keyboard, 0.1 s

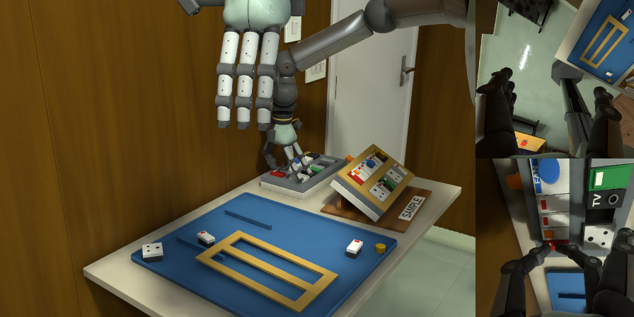R 109 534 1333, -6 100 5, 77 8 -63, 5, tips 0 -15 142, 23 97 134, 0 8 142, -23 93 137. L 23 141 582, 0 100 0, 28 0 96, 126, tips 0 76 145, 23 -74 147, 0 -74 147, -23 -74 147. Base. Camera 598, -1 35 94, 100 2 0

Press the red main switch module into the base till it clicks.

R> r1 x5 index 0 -1 1
